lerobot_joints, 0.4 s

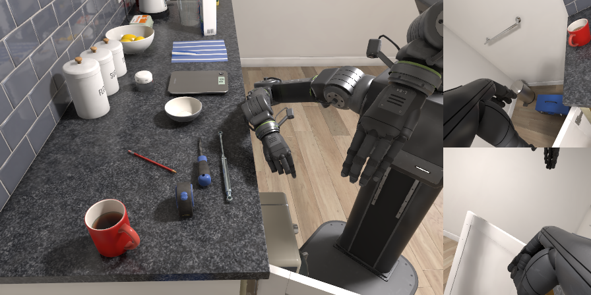R joints -21 62 27 140 108 -53 -10, 339 -184 549, -1 58 -82, 66 62 43, 0, tips 18 37 67, 15 39 104, 5 37 62, -9 34 56, -19 32 50. L joints 155 13 -117 89 119 -72 65, 468 -5 800, 0 0 -100, -100 0 0, 81, tips 13 10 103, 18 -89 104, 3 -90 105, -11 -90 102, -24 -88 86. Torso joints 602. Camera 893 98 1133, -55 -53 -64, -69 72 0
{"right_j1.pos": -21.3, "right_j2.pos": 61.5, "right_j3.pos": 26.8, "right_j4.pos": 140.3, "right_j5.pos": 108.5, "right_j6.pos": -53.3, "right_j7.pos": -9.8, "right_grip.pos": 0, "right_thumb_x.pos": 17.7, "right_thumb_y.pos": 37.0, "right_thumb_z.pos": 67.4, "right_index_x.pos": 14.6, "right_index_y.pos": 39.4, "right_index_z.pos": 104.4, "right_middle_x.pos": 5.1, "right_middle_y.pos": 36.7, "right_middle_z.pos": 62.4, "right_ring_x.pos": -8.5, "right_ring_y.pos": 33.6, "right_ring_z.pos": 55.6, "right_little_x.pos": -18.8, "right_little_y.pos": 32.2, "right_little_z.pos": 50.4, "left_j1.pos": 155.1, "left_j2.pos": 12.9, "left_j3.pos": -117.2, "left_j4.pos": 89.4, "left_j5.pos": 119.0, "left_j6.pos": -72.3, "left_j7.pos": 65.3, "left_grip.pos": 100, "left_thumb_x.pos": 12.6, "left_thumb_y.pos": 10.3, "left_thumb_z.pos": 103.3, "left_index_x.pos": 17.7, "left_index_y.pos": -89.0, "left_index_z.pos": 104.3, "left_middle_x.pos": 3.3, "left_middle_y.pos": -89.5, "left_middle_z.pos": 105.2, "left_ring_x.pos": -10.5, "left_ring_y.pos": -90.1, "left_ring_z.pos": 102.1, "left_little_x.pos": -23.6, "left_little_y.pos": -87.9, "left_little_z.pos": 85.7, "t1.pos": 602.0}

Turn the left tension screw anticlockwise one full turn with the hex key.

{"right_j1.pos": -17.9, "right_j2.pos": 62.3, "right_j3.pos": 8.0, "right_j4.pos": 141.1, "right_j5.pos": 88.1, "right_j6.pos": -34.5, "right_j7.pos": 13.2, "right_grip.pos": 0, "right_thumb_x.pos": 17.7, "right_thumb_y.pos": 37.0, "right_thumb_z.pos": 67.3, "right_index_x.pos": 13.9, "right_index_y.pos": 41.0, "right_index_z.pos": 105.0, "right_middle_x.pos": 5.0, "right_middle_y.pos": 36.3, "right_middle_z.pos": 63.1, "right_ring_x.pos": -8.5, "right_ring_y.pos": 33.6, "right_ring_z.pos": 55.5, "right_little_x.pos": -18.6, "right_little_y.pos": 32.3, "right_little_z.pos": 50.7, "left_j1.pos": 155.0, "left_j2.pos": 13.0, "left_j3.pos": -117.2, "left_j4.pos": 89.5, "left_j5.pos": 119.0, "left_j6.pos": -72.2, "left_j7.pos": 65.4, "left_grip.pos": 100, "left_thumb_x.pos": 12.6, "left_thumb_y.pos": 10.3, "left_thumb_z.pos": 103.3, "left_index_x.pos": 17.7, "left_index_y.pos": -89.0, "left_index_z.pos": 104.3, "left_middle_x.pos": 3.3, "left_middle_y.pos": -89.5, "left_middle_z.pos": 105.2, "left_ring_x.pos": -10.5, "left_ring_y.pos": -90.1, "left_ring_z.pos": 102.1, "left_little_x.pos": -23.6, "left_little_y.pos": -87.9, "left_little_z.pos": 85.7, "t1.pos": 602.9}
